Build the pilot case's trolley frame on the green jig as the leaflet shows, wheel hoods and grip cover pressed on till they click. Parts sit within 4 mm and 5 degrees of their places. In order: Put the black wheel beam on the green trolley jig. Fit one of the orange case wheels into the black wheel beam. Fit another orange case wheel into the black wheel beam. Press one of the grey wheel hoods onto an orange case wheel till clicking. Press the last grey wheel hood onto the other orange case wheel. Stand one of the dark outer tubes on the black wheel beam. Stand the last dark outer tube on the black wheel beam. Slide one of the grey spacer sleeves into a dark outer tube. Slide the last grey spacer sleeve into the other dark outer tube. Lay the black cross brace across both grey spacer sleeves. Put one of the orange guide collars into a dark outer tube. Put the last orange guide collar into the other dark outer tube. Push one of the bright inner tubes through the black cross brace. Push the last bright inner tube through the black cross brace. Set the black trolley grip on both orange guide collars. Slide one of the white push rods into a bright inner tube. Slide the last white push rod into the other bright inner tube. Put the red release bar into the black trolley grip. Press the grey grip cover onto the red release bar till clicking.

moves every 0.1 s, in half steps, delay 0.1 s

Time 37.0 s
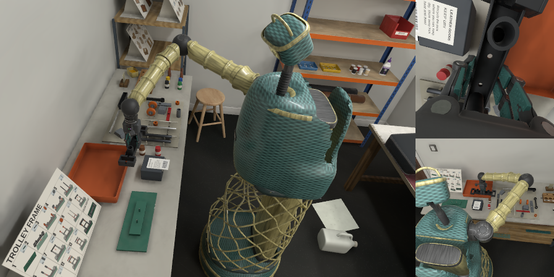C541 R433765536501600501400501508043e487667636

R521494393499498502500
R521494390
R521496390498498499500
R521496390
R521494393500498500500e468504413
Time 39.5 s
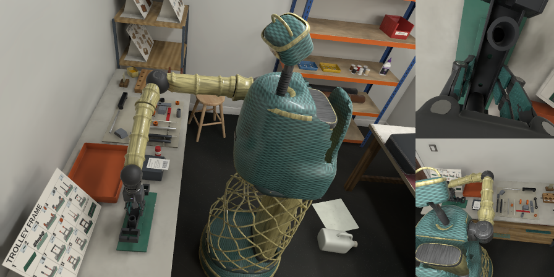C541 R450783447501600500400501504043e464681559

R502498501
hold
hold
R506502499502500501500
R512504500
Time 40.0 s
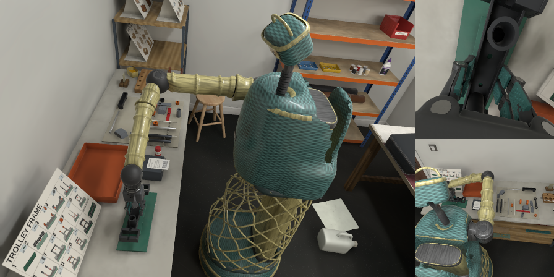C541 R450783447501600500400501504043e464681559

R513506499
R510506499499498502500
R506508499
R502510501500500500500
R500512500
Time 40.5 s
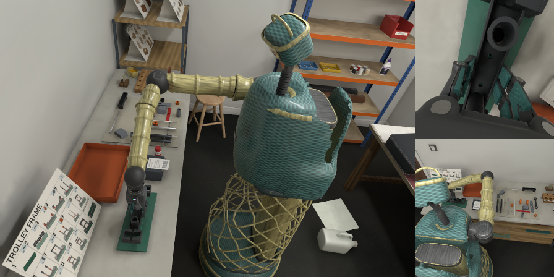C541 R453786447500600501400500503043e464682558

R500512500
R500514500
R500518500
R500516500
R502512501
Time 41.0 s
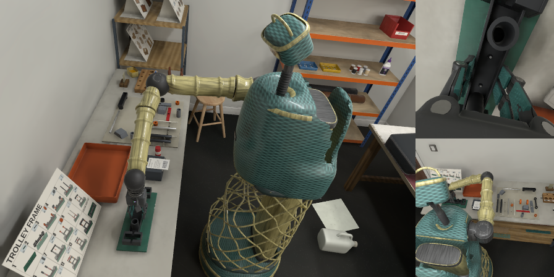C541 R453791447500600501400500503043e464685557

R502506501
hold
hold
R501500498500500500518
hold
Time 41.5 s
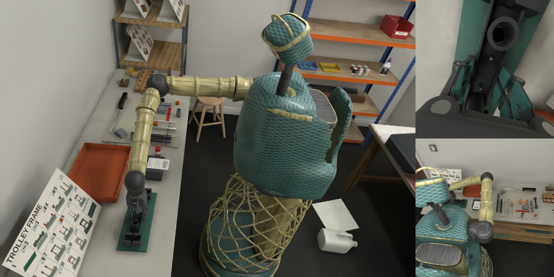C541 R453792447500600501400500503044e464686557

hold
hold
R502492501500500500506
R500474500
R500456500500500500509
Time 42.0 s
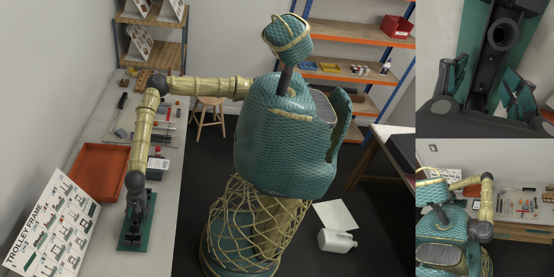C541 R453790447500600501400500503068e464684557

R500442500
R500442500500500500505
R500456500
R500474500
R500488500
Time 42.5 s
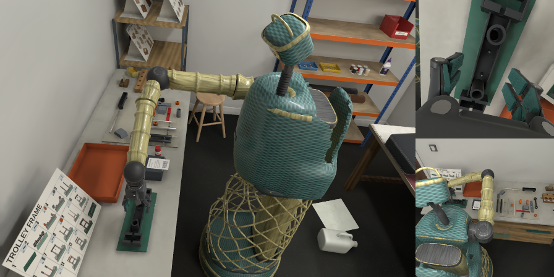C541 R453777447500600501400500503082e465677559

hold
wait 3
R501500498
R500500496
hold
hold
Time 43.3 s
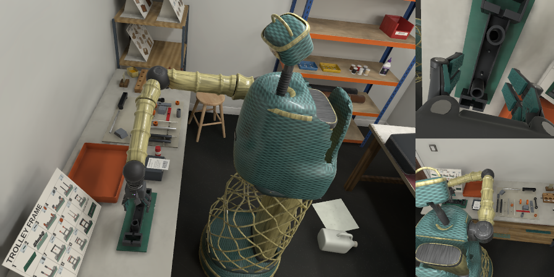C541 R453777446500600501400500503082e465677559

hold
R500484512500502500500
R499470528500506500500
R497468557500514500500
R494474587500520500497
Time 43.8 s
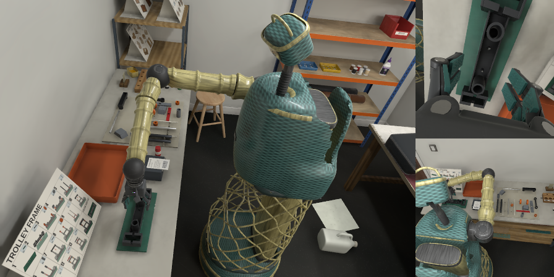C541 R453773450500600501400500506082e465673566

R494482601500522500500e508480595
R493488607500524500496e512484600
R493494607501524498500e516486601
R494496610501524498500e520488598
R494498613501524498500
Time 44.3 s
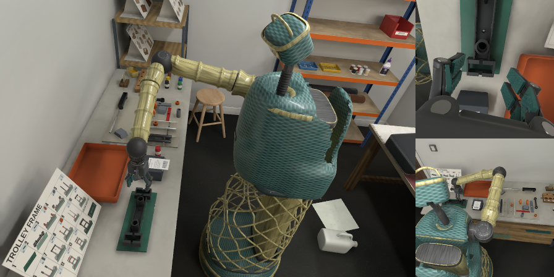C541 R451769478500600500404500528078e469668593

R492498612501524498497
R494500610503524499500
R493500607503524499500
R493498607501524498500e541498595
R493498607500524500497
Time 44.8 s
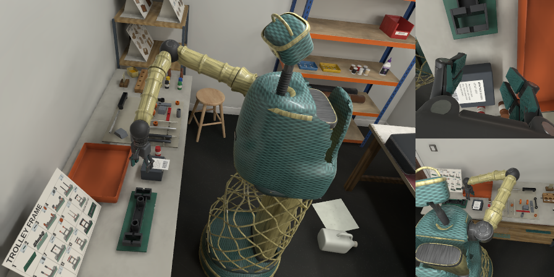C541 R449769508500600501413500549075e478665619

R494498610500526500500
R495498608501524498500
R493500607503524499500
R493500607502524501500e556504579
R493498607500524500500e561508579
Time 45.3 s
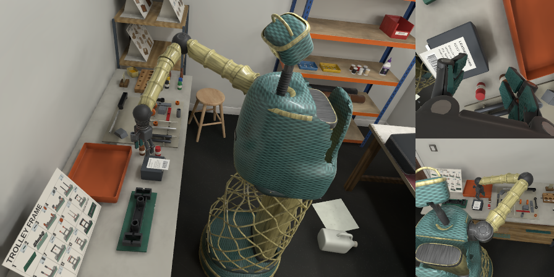C541 R447769538500600501426499568072e493664643

R494500610501524498500e563506576
R493498607501524498500
R493498607501524498500
R493498607502524501500
R493498607502524501500
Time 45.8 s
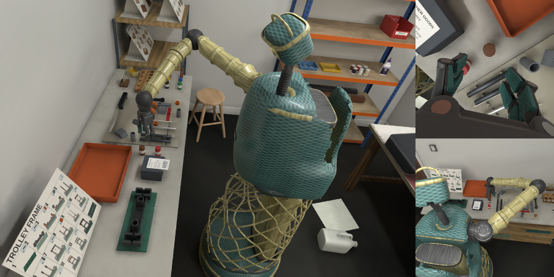C541 R445768568501600500443500582072e511666662

R495500608503524499500e564514553
R493500607501524498500
R493498607500524500500
R492498609502526501500
R493498607502524501500
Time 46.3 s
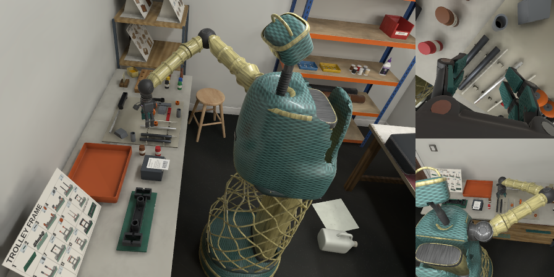C541 R443768595501600500462501592072e525668673

R493500607503524499500
R493500607503524499500
R493500607500524500500e549520527
R495504608500524500500
R496508607502524501500
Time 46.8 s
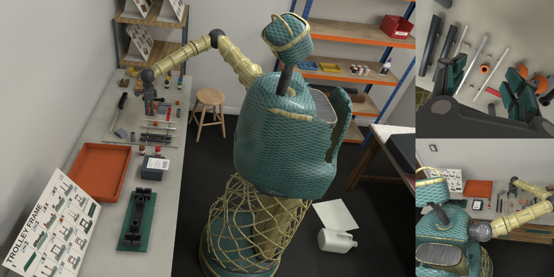C541 R441768628501600499486501599072e543673683

R493514600502524501500
R494520587502520501500
R497526557503512499500
R499528528503506499500
R498516506
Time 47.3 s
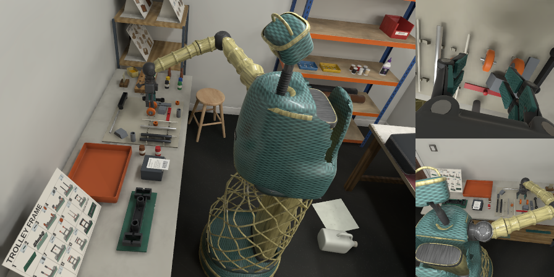C541 R440774650501600500503500600072e548675685

R500504500
hold
hold
hold
hold
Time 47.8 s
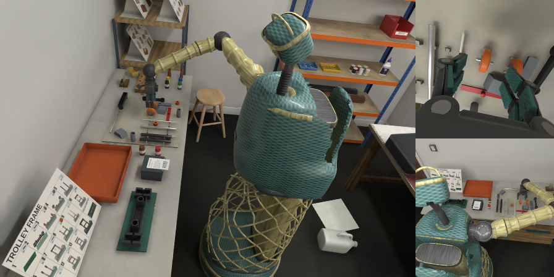C541 R440775651501600501504499600072e548676685

R499498494
hold
R499498494
R501498498
hold
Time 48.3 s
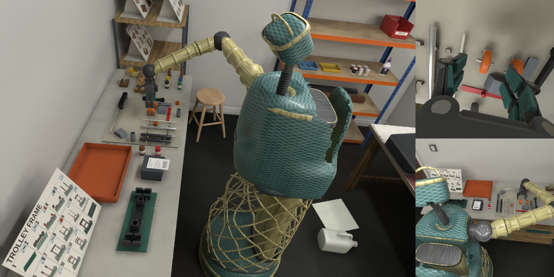C541 R439775650501600501503499600072e547675685

hold
R500514500499500502471
R501528503
R501542503
R500544500
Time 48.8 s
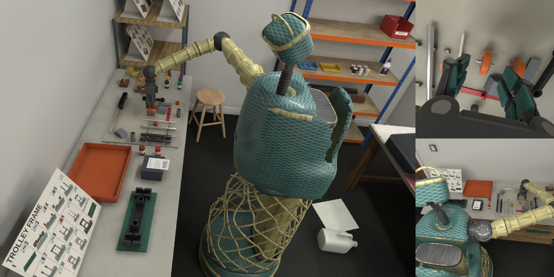C541 R439779651500600500504500600043e546677685

R501536498
R503522499
R503512499
R501508498
R499504497
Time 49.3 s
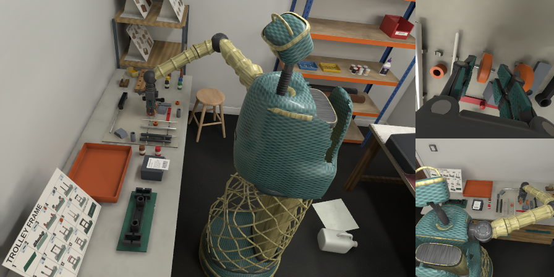C541 R440787651500600500504500600043e544678684

hold
hold
R501498498500500500467
hold
hold
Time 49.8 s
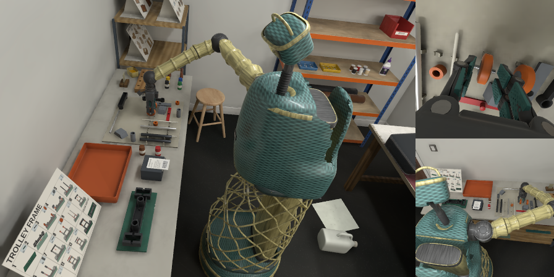C541 R440787651500600500504500600026e544678684

hold
hold
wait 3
R501478498
R499454497e517494506
R499426490e523488508
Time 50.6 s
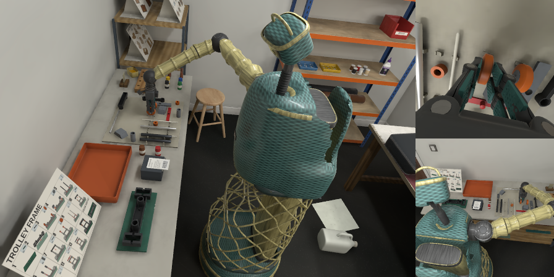C541 R440783651500600500503500600021e546678685

R501410479
R503412452
R504426424
R503446402
R504464393
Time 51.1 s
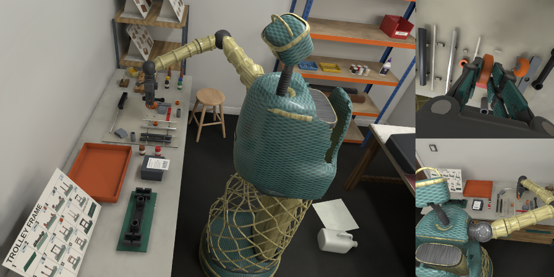C541 R440763636500600500504500600021e546671684

R506478390
R506486390e456488479
R508492388
R506496387
R506498387
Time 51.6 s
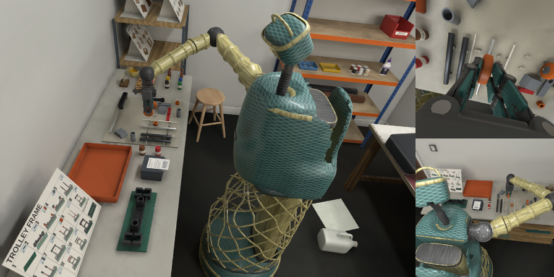C541 R442760606500600501504499600021e533667677

R506498387
R506496390
R508496388e438490456
R505498389
R505500389
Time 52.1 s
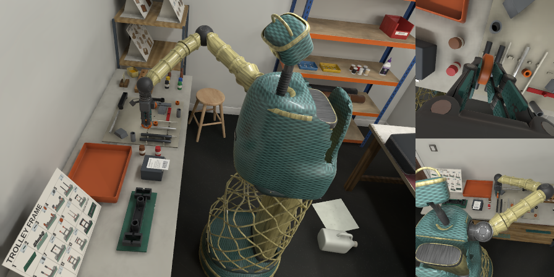C541 R444759576500600501504499600021e515662665

R506498390
R508496388
R506496390e437496436
R505498389
R505500389
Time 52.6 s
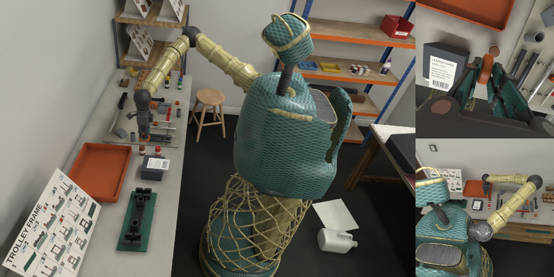C541 R445759549500600501504499600021e501659650

R506498390
R508496388
R506498390e447500416
R506498390e451504416
R505500392
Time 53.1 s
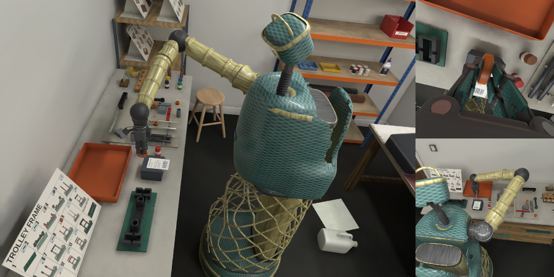C541 R447759516500600501504499600021e482658623

R506498390
R506498390
R506498390
R505498389
R505498389e472514406
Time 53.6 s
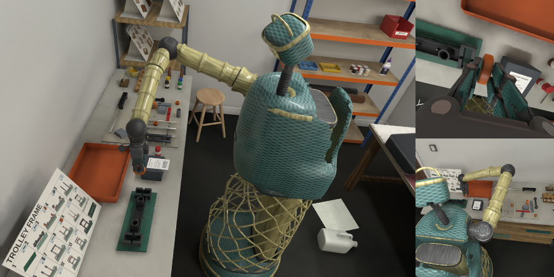C541 R448759489500600501504499600021e473658601

R506498390
R506500390
R506500390
R506498390
R506498390
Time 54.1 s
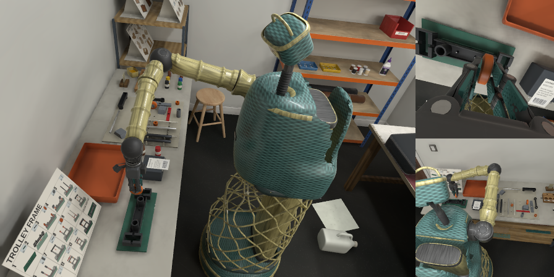C541 R450759455500600501503499600021e467661568

R505502389
R504506391
R505512392
R505520396
R505536408
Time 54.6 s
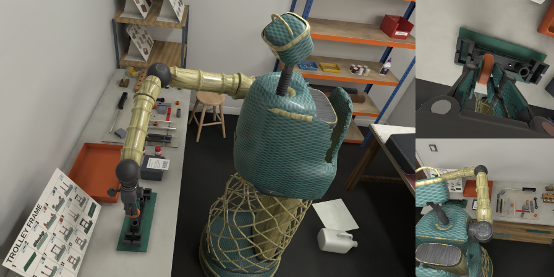C541 R452762426501600501503499600021e468667540

R503550426
R502550456
R500540486
R500522500
hold
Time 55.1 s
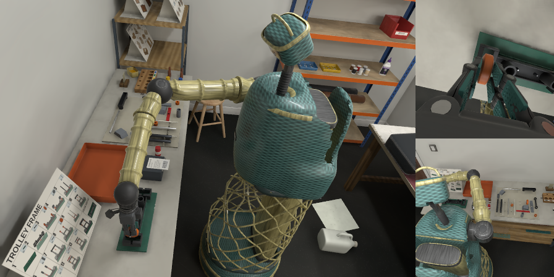C541 R453772415500600500504500600021e470675528

hold
hold
R499498502
R498498503
R497498505
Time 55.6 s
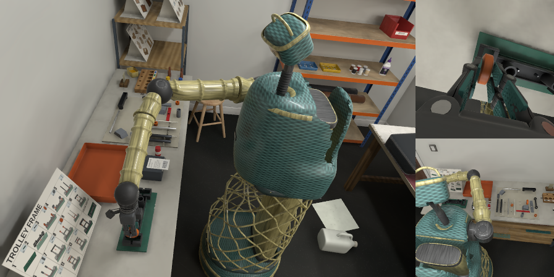C541 R452772415500600500503500600021e469675529

hold
hold
hold
R503506499
R506512499501498498500
R504512500
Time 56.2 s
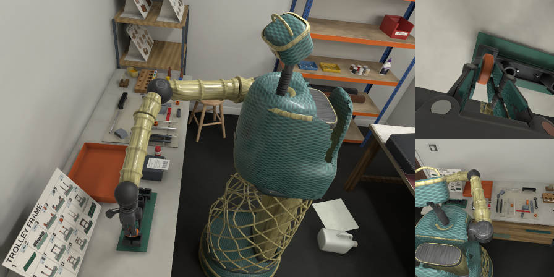C541 R453774416500600501503499600021e469676529

R500512500
R500512500
R501512498
R503514499
R502516501
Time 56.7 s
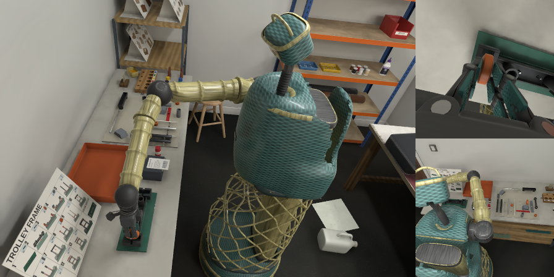C541 R453777415501600501503499600021e469678528

R500520500
R500524500
R502526501
R502524501
R500520500
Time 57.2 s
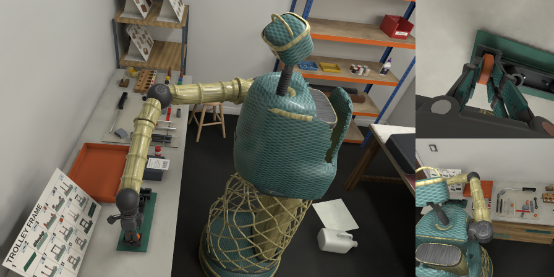C541 R453784416501600501503499600021e469682527

R500514500
R500506500
hold
hold
hold
R500500500
R501500498
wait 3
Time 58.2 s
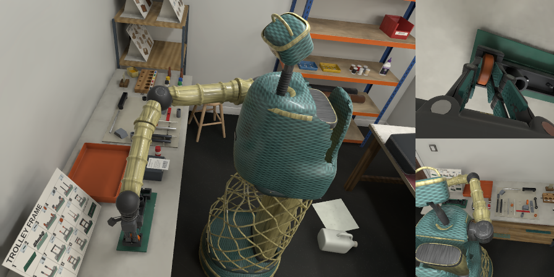C541 R453785415500600501503499600021e470683526

R500502500500500500518
hold
hold
hold
R500492500500500500506
R500480500
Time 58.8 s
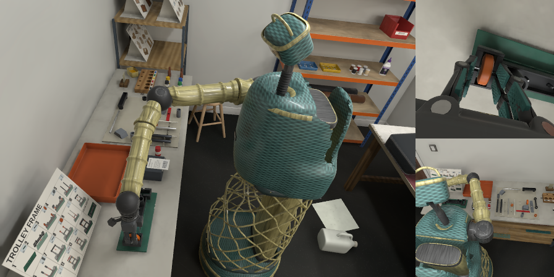C541 R453786415501600501503499600043e470683526

R500470500500500500509
R500462500
R503462499500500500504
R503470499
R500482500
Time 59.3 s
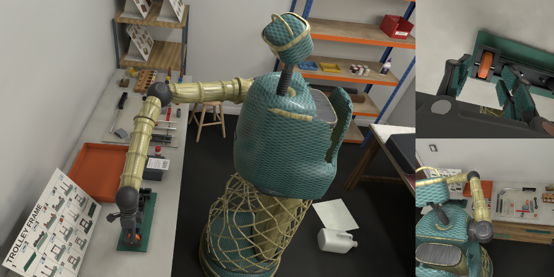C541 R453777415500600501503499600059e469678528

hold
hold
hold
hold
R500484512
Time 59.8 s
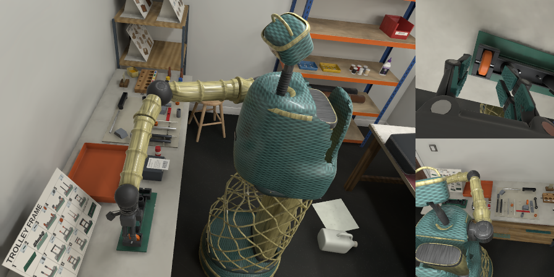C541 R453776415500600501503499600059e469677528

R499470528
R497468560
R498474589500500500503
R496482602e485478602
R495488608e488482604
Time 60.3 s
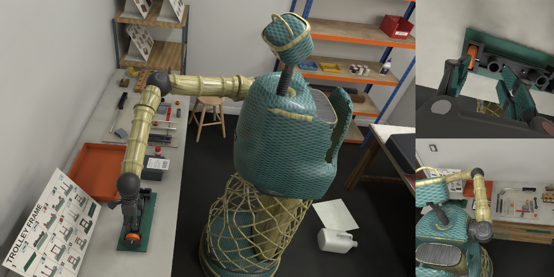C541 R452769430500600500503500600062e466670546

R495494611
R495496611
R496498614
R495500615501500498503
R494500613
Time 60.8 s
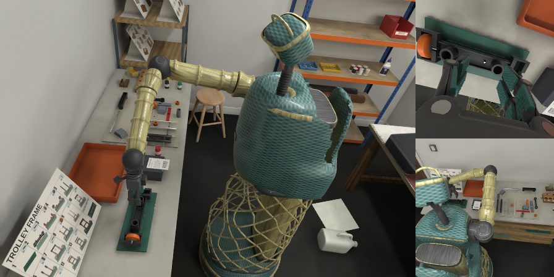C541 R451768460500600500503500600062e466664574

R495500611503500499504
R495500611
R495500611e523492601
R496500609e527500603
R494500610500502500500e532496599
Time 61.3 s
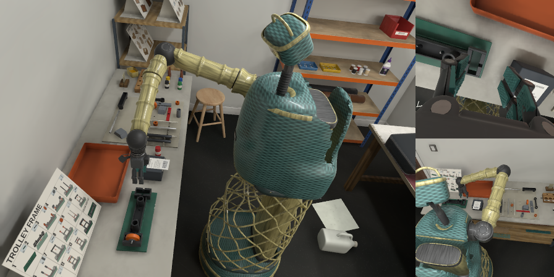C541 R449768490500600501503499600066e472662602

R494498610500502500503e537490598
R496498609e541492595
R496500609e543498592
R495500608e547498590
R495500611e551500587
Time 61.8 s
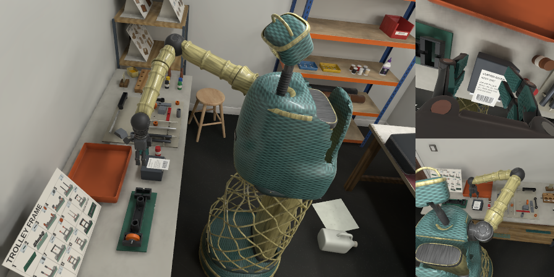C541 R448768520499600500503500600069e484660628

R494500610e555502588
R495500608
R496500609
R495498608
R494500610
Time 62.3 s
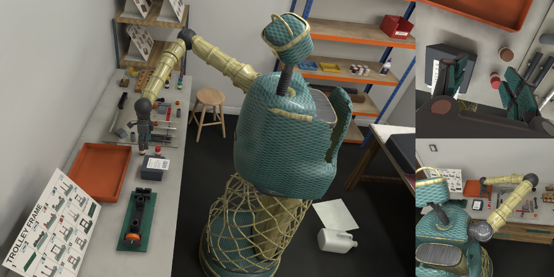C541 R446768551500600500503500600069e500661650

R495500608e566510568
R495500608e568514568
R495500611e566512559
R495498608e567510555
R495498608e568514553
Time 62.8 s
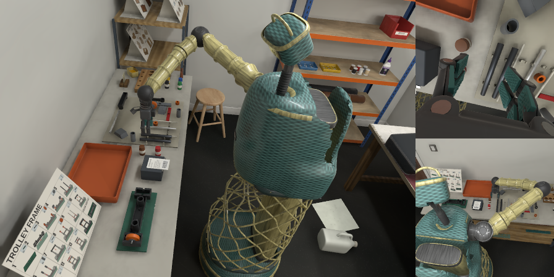C541 R445768581500600500503500600069e519664668

R495500608
R495500608
R496500609
R495498608
R495498608
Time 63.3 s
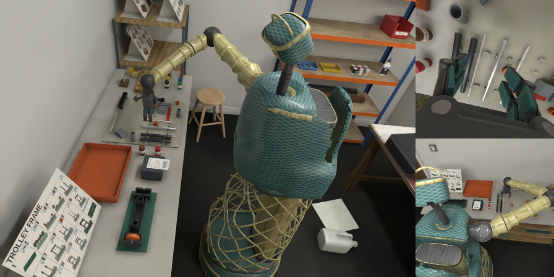C541 R443768608500600500503500600069e533667677

R495500608
R495500608e550520525
R494500610502500501500
R495502611
R495504608
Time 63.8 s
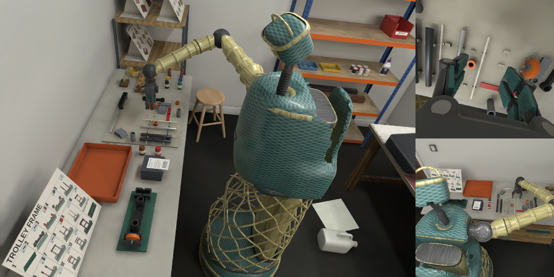C541 R442768638500600500503500600069e547672685

R496506607
R496514599
R496522588
R497528557
R499528528
